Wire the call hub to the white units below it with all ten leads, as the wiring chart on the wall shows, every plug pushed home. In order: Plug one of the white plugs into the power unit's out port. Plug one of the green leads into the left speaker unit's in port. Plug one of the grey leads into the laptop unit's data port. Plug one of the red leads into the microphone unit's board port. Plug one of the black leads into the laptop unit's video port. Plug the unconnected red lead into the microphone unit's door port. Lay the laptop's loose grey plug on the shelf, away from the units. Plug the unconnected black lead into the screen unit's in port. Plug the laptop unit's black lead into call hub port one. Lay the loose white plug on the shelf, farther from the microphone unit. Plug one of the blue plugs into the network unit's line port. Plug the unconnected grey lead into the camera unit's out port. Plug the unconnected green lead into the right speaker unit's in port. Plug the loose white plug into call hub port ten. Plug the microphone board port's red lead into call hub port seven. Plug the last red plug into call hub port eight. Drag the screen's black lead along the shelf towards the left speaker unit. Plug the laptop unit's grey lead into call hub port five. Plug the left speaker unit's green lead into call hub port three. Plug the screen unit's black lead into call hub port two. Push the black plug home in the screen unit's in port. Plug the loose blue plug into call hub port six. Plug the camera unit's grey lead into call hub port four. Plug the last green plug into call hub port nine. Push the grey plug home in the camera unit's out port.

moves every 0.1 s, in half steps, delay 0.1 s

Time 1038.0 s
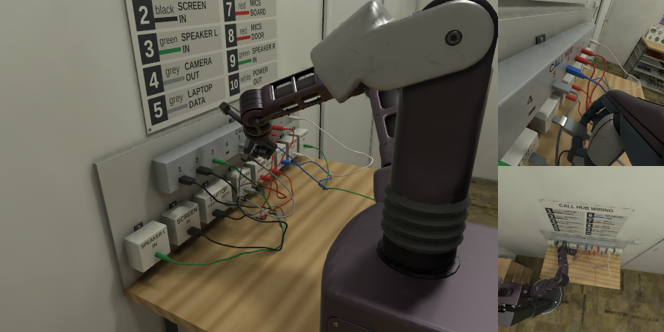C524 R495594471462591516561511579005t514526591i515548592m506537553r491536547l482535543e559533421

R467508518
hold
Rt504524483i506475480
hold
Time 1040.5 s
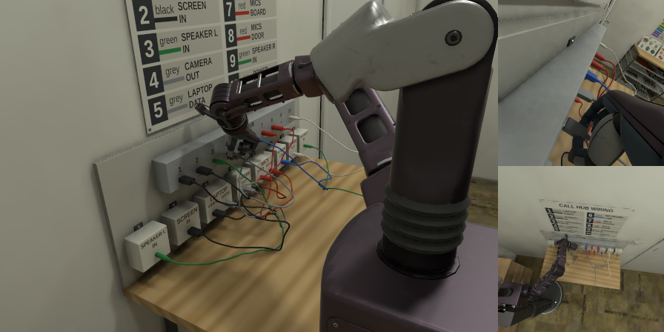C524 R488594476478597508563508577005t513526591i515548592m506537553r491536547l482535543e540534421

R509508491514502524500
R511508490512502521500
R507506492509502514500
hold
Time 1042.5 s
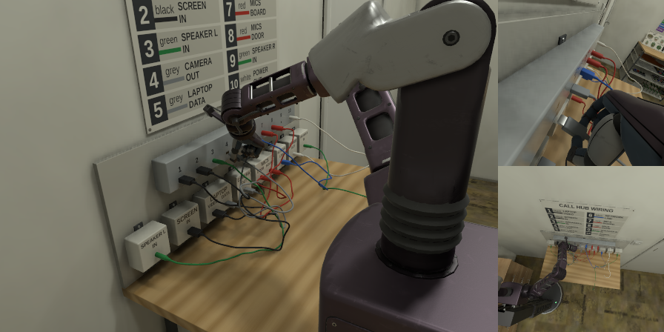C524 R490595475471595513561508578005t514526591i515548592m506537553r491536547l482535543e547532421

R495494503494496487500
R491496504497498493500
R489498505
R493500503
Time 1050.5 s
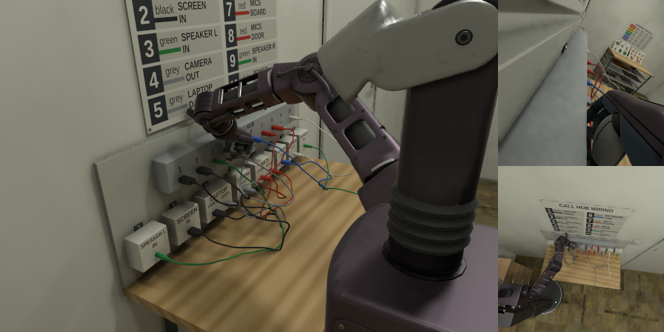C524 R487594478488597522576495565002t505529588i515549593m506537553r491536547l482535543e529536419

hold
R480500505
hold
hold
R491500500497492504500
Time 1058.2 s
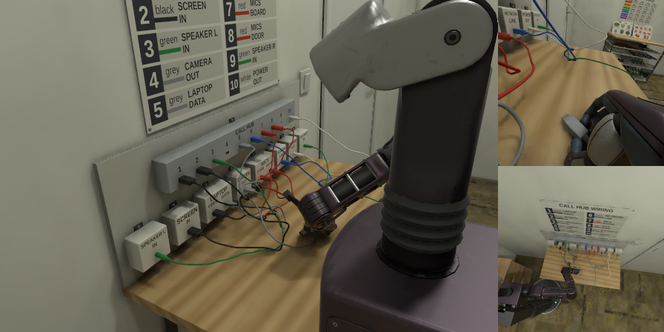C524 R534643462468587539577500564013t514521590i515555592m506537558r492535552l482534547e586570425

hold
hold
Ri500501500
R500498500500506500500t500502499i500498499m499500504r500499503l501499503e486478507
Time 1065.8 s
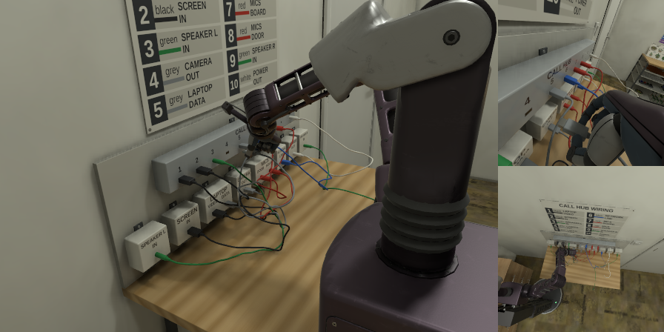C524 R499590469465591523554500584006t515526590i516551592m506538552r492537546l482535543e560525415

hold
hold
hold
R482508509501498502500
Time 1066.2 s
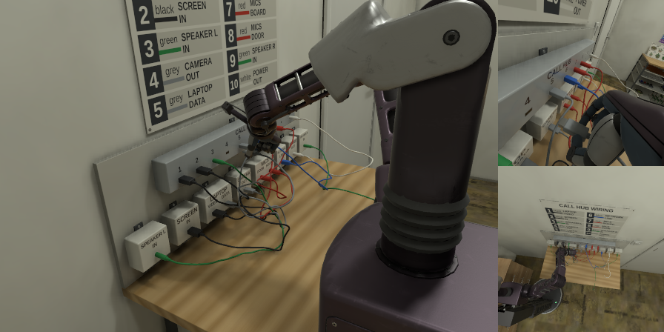C524 R499590469465591523554500584006t515526590i515551592m506538552r492537546l482535543e560525415

R464516517502498504500e472522520
R454518524504498503500e466530525
R456512523t501514493i502487493m500500501r500500501e466526521
R472504516t502516491i503485491e476514509
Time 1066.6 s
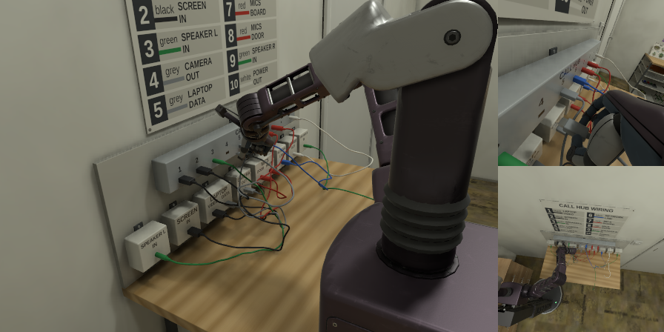C524 R494592471463590523554500584006t515526590i515551592m506538552r492537546l482535543e556529418

Rt502516492
Rt502511495i501489494m500500499r500500499
hold
hold
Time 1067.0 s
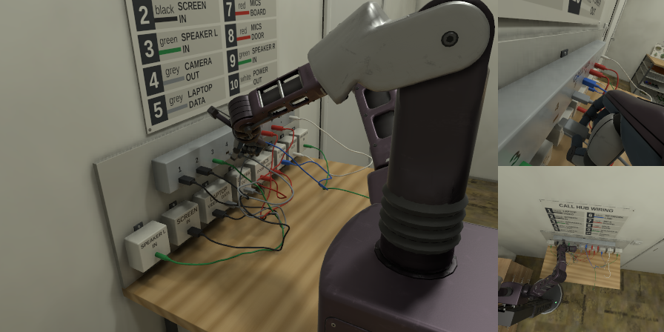C524 R490593474463590524553499585006t515526591i515551592m506538553r492537547l482535543e552530419

hold
hold
R497498499500506500500
R494498501499512498500
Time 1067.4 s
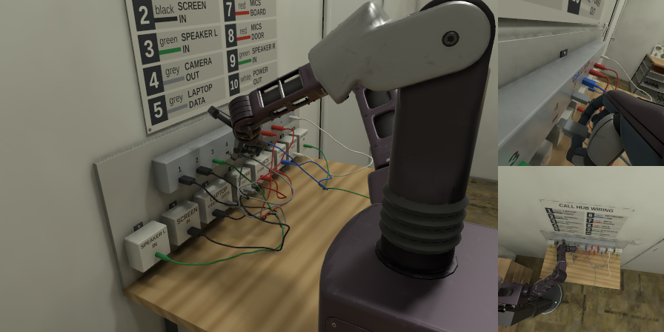C524 R490593474463590524553499585006t515526590i517551592m506538552r492536546l482535543e552530419

R490500502501512497500
R488500503501508497500
R490498502
R491498504
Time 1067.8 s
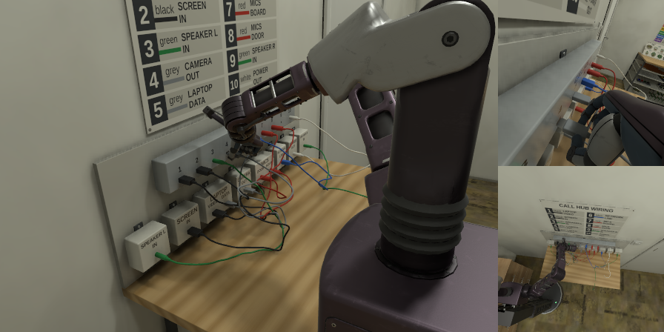C524 R488593475466590527559499581006t515526590i517551592m506538552r492536546l482535543e547530419

Rt502513494i501488493m500500501
Rt503515492i501486491
Rt504517491i501484489
Rt504519489i501482487
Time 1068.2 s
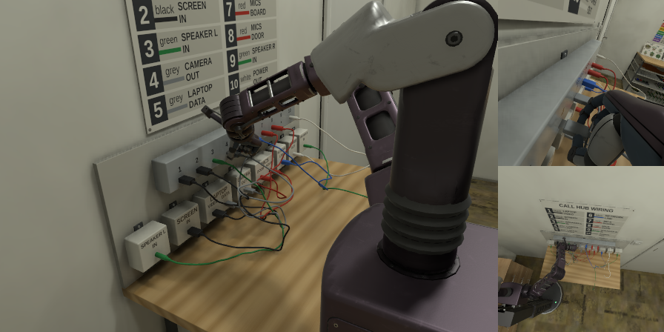C524 R488593476466590527560499580005t514526590i518551592m506538552r492536546l482535543e546530419

Rt505521487i503480485
Rt506524485i505478484
hold
hold
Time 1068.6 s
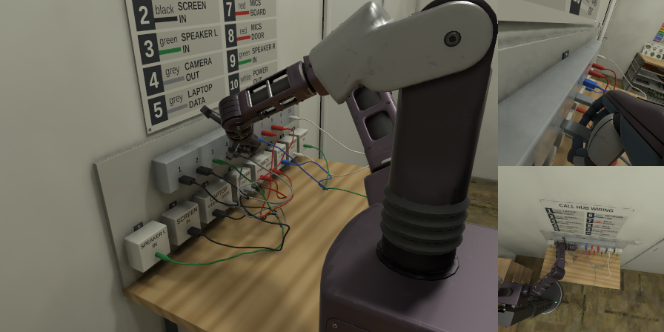C524 R487593476466590527559499580006t514526590i515551592m506538553r492536546l482535543e546530419

hold
hold
hold
hold
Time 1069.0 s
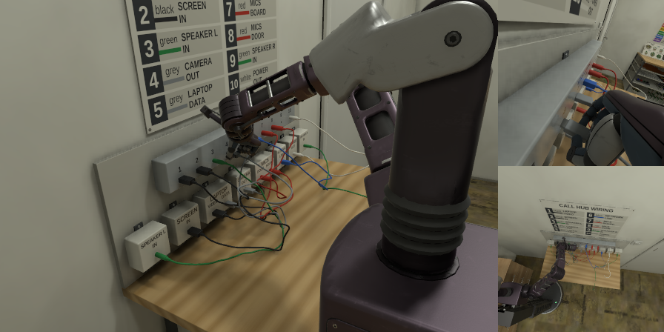C524 R487593476466590527559499581006t515526591i515550592m506538553r492536546l482535543e546530419

R495500503502494499500
R492500506504490500500e511512510
R488500508e510516511
R485500510e501516511
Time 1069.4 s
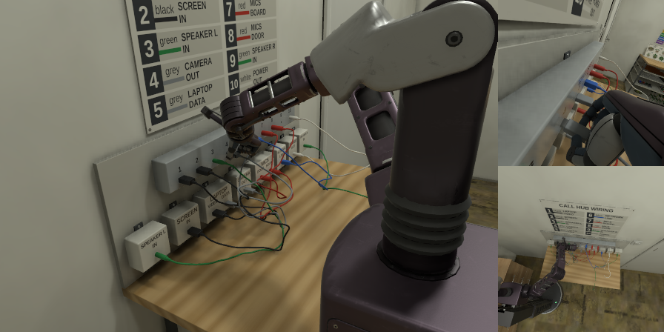C524 R487593476465590527557497582006t515526591i515550592m506538553r492536546l482535543e547531420

R478500510501500502500
R476500509499502503500
hold
R484500503t504524484i505478483
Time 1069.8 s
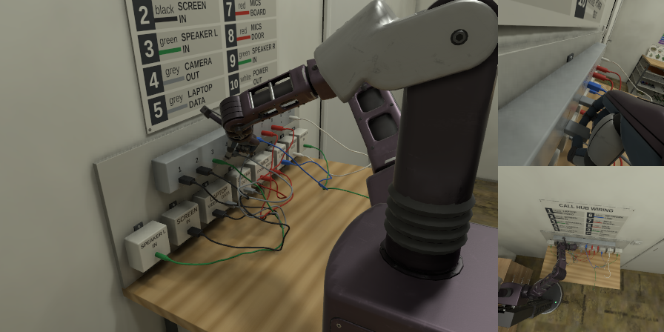C524 R486593477464589527556498583006t514526591i515551592m506538553r492536546l482535543e546533421

hold
hold
R489500501t503513494i503487493
R496500500t501500500i500499500
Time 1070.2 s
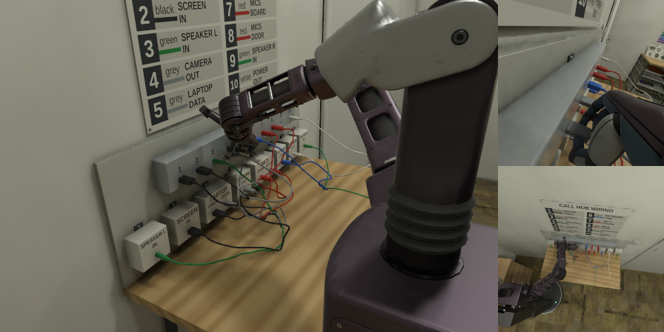C524 R486593477464589527557498582006t513526591i515551592m506538553r492536546l482535543e546533421

R497500499t500497500i499502500
R501500497t500495500i498504500
Rt500492501i498508499m500499502r500499501l500500501
R506498493t501496500m500499506r500498505l501498502
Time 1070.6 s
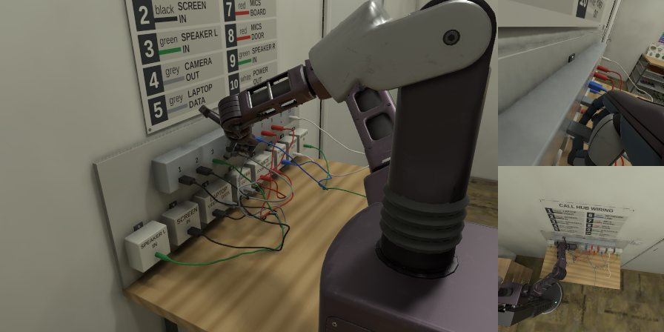C524 R485593477464589527557498582010t513523590i515553593m506538553r492536546l482535543e547533421

R519492484t501499500i499503499m500499506r500499504l500498504
R538486473m500500505r500498504l500499503
R563478459i500499500m500500504r500499504
R575472449r500499504l500500503e579474476
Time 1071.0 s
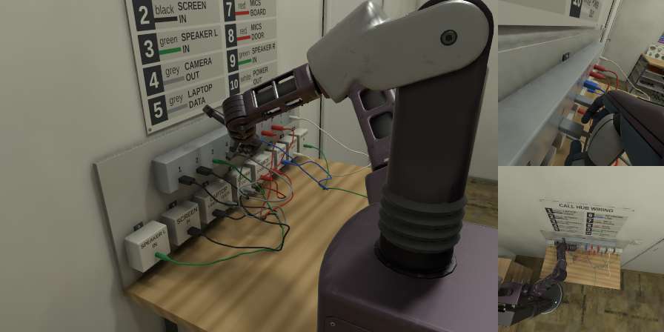C524 R489592475464589527557498582016t514519591i514559591m506536559r492534551l482533546e552532421

R570474451t500501500r500500503e570472471
R551480463m500500501e549476472
R527490478l500500501e525486483
hold
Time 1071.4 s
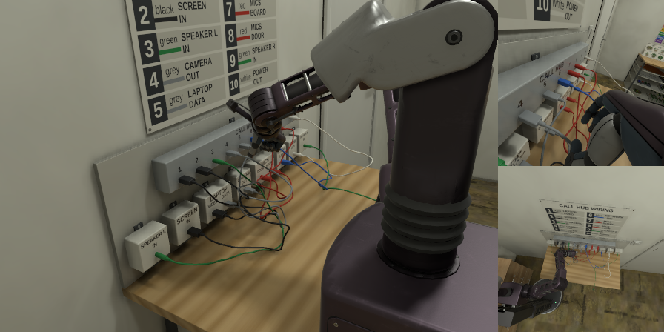C524 R502587466463589527556498583015t514520591i514558592m506536562r492533555l482533549e566527416

hold
hold
B501498497
B503494490
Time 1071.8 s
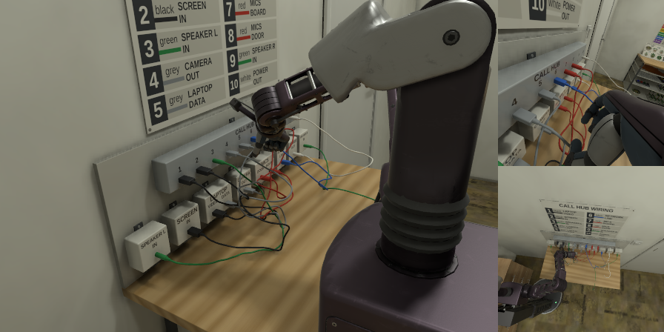C524 R504587465464589527557498582014t514521591i514558592m506536562r492534555l482533549e567526415

B506487478
B509479466
B511472455
B514465445
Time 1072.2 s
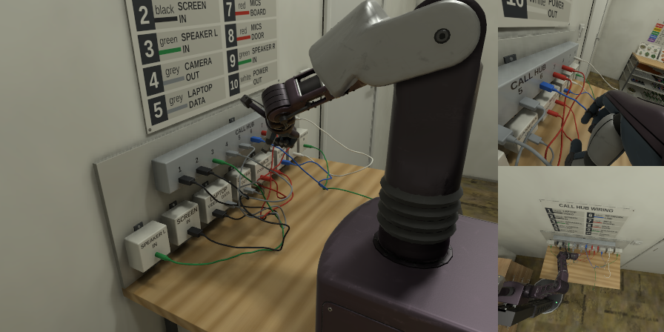C524 R510586470465589528560498580014t514521591i514558592m506536562r492534555l482533549e573526418

B516460435
B517456428
B518452423
B519449419
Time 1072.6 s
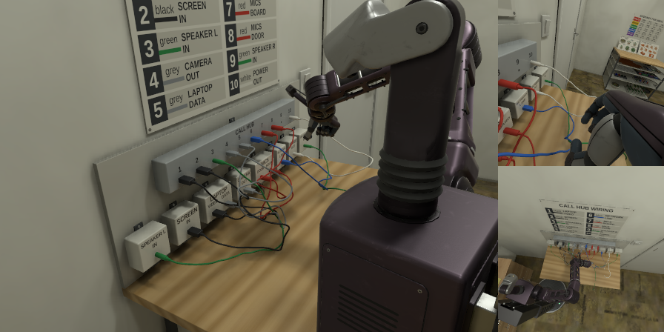C524 R545587492471590534574498567014t514521591i514558592m506536562r492534555l482533549e595526428

B520448416
B519449417
B519450419
B518452422
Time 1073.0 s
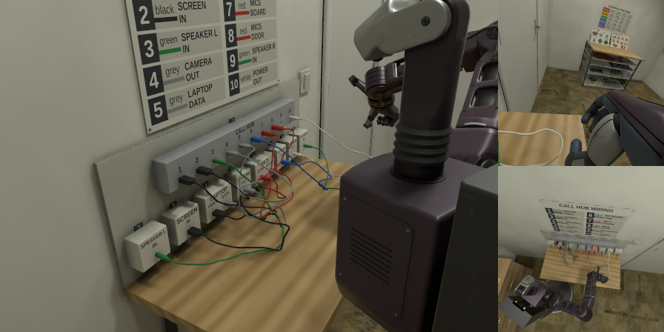C524 R587587508479590539586498551014t514521591i514558592m506536562r492534555l482533549e626526435

B517455428
B516459434
B514465443
B512471453
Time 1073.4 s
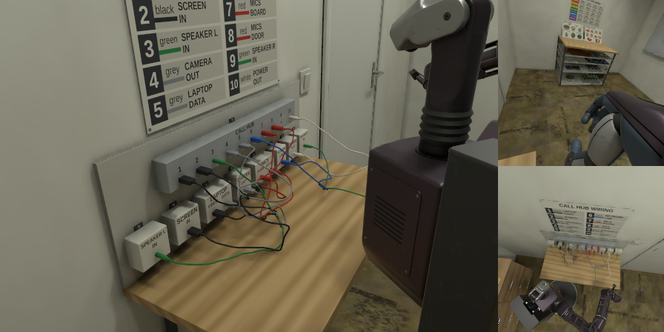C524 R638587514488589543596498529014t514521591i514558592m506536562r492534555l482533549e655526434

B509478464
B506486476
B503493487
hold
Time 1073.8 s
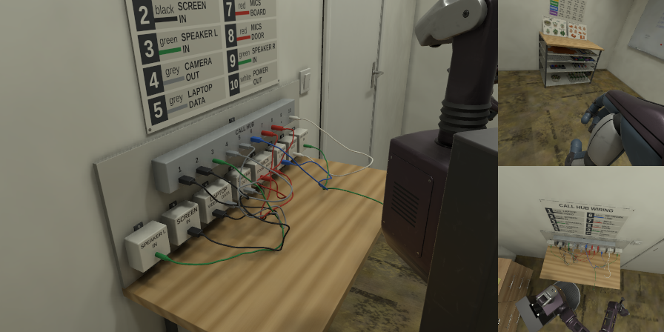C524 R661587513493589544598499518014t514521591i514558592m506536562r492534555l482533549e669526432

hold
hold
hold
hold
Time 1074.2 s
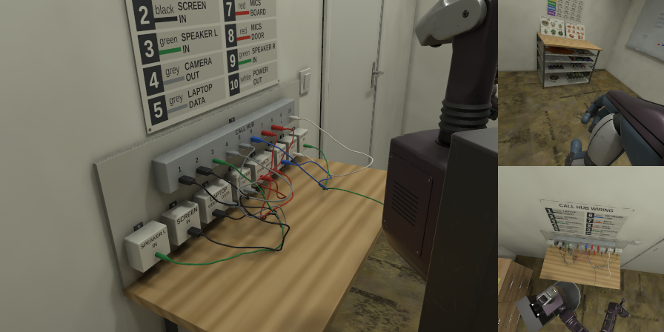C524 R662586512494589544598498517014t514521591i514558592m506536562r492534555l482533549e670526431

R503504496499502503500
R512518488497510512500
R527544474496524529500e529526486
R540578459493538545500e543542479
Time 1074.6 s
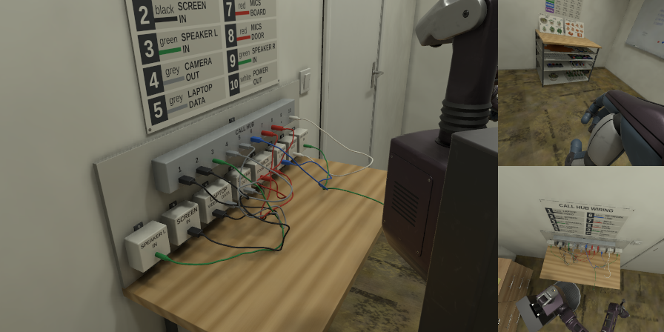C524 R663588511492590544599502515014t514521591i514558592m506536562r492534555l482533549e672527431

R543610442488552563500e556560473
R528636429484564578500e563582470
R502658420479576590500e565604469
R468670418471584598500
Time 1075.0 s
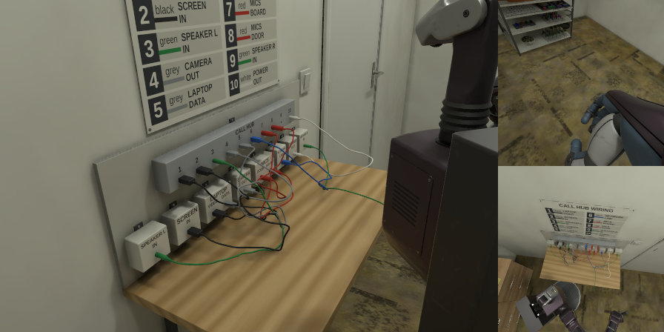C524 R671609501470585544589542481014t514521591i514558592m506536562r492534555l482533549e682539426

R429670421464586601500
R396658430456586598500e531646492
R366642437446580592500e515652499
R348620446440572584500e497646512
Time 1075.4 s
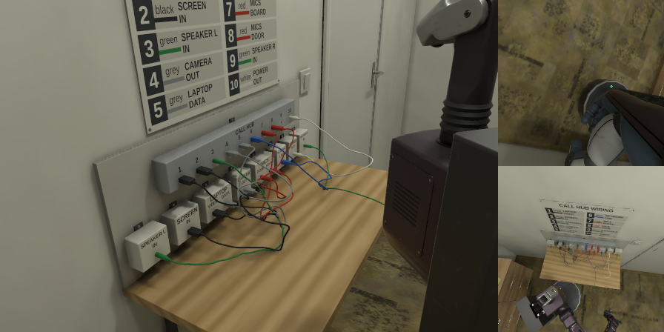C524 R658642485446565553518571431014t514521591i514558592m506536562r492534555l482533549e692564422

R348598451437562572500e484628517
R356570462442548559500e474606524
R374552467449536546500e471588523
R399536475458526533500e474564519
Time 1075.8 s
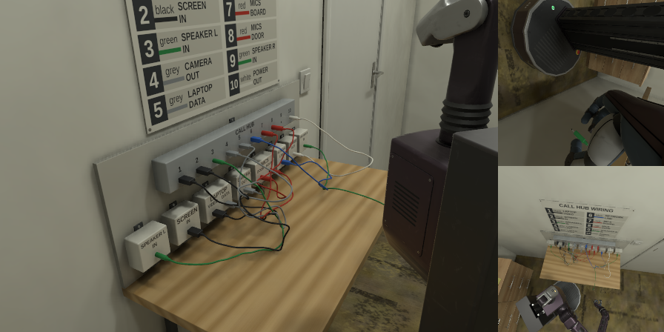C524 R627662476438557554454529416014t514521591i514558592m506536562r492534555l482533549e689591425

R431524480468516522500e478544515
R464510490484508512500
R487502495
hold
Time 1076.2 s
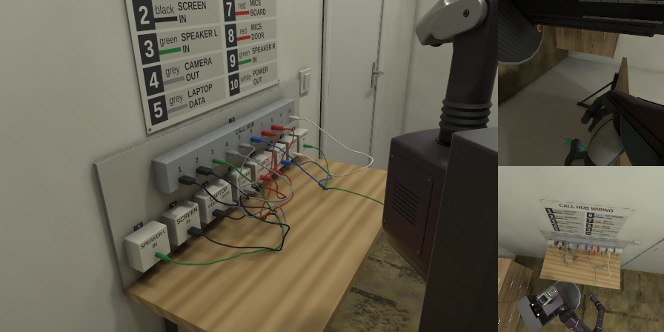C524 R612668472435557549440500420014t514521591i514558592m506536562r492534555l482533549e685601428

hold
hold
R487500506
R474500515
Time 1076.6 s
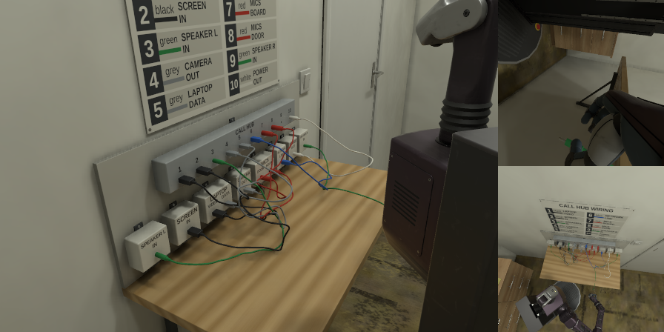C524 R612668472434557549440500420014t514521591i514558592m506536562r492534555l482533549e685601428

R467500520
R467500520
R475498517
R479498512499498498500
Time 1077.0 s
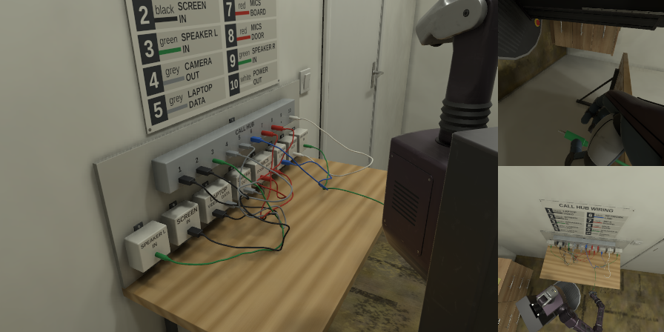C524 R606668476434557549440500420014t514521591i514558592m506536562r492534555l482533549e682605431

R484500508
R484500508
R486500507
R486498509
